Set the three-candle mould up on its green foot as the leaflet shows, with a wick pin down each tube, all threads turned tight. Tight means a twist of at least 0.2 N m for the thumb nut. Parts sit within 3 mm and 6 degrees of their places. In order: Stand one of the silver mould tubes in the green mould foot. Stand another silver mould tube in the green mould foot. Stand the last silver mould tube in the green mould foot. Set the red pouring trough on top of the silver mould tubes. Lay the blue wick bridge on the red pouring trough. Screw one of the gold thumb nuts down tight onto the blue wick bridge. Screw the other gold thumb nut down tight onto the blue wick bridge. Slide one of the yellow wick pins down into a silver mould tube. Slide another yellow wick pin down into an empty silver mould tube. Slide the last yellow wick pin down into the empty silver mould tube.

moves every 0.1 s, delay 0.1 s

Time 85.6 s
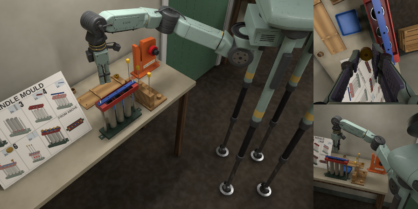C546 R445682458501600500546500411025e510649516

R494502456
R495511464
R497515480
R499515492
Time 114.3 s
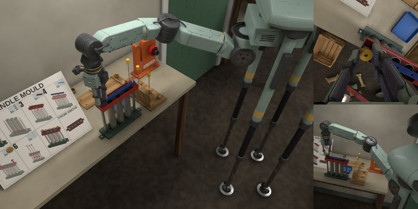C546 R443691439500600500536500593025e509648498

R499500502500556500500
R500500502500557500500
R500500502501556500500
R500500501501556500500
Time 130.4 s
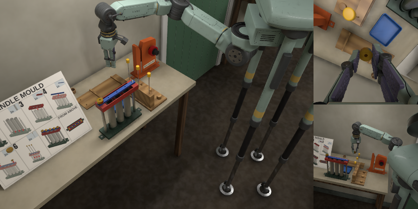C546 R448696503500600500479500402025e524652551

R515480467499482500500
R519480469499482500500
R522481470500482500500
R525483470500482500500
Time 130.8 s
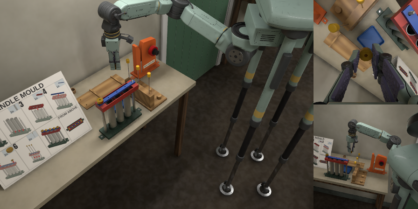C546 R457687488499600500509500400025e523647546

R528484469500482499500
R530488469500483499500
R529496471500487499500
R525505476500493499500
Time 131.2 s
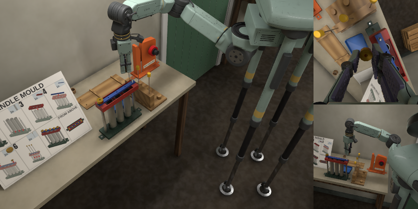C546 R468682476499600500532500405025e522645544

R515512486499497499500
R506514494
R501509499
R500503500500500500500
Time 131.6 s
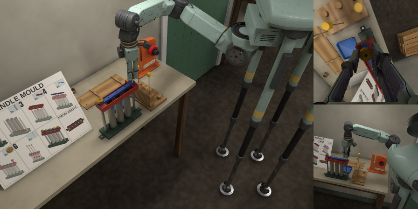C546 R473687471500600499536499407025e522646544

hold
hold
R500501501
R500502501
R500504502
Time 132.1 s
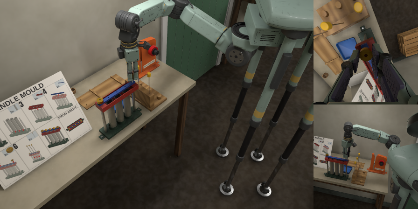C546 R473687471500600500536500407025e522647544

R500505501
R500505500
R500507500
R500506500
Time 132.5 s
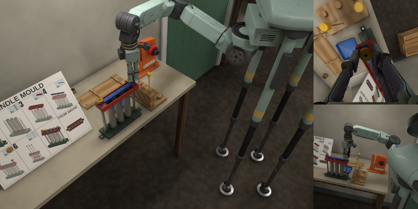C546 R473689471500600500536500407025e522648545

hold
R500501501
hold
hold
R500501501500523500500
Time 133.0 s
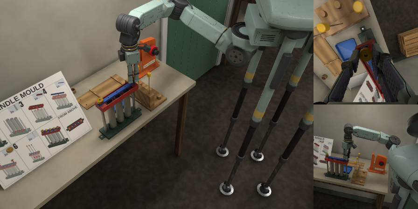C546 R474690471500600499536499407025e522649545

R500501501500546500500
R499501501501555500500
R499501501501555500500
R499501501500556500500e502494499
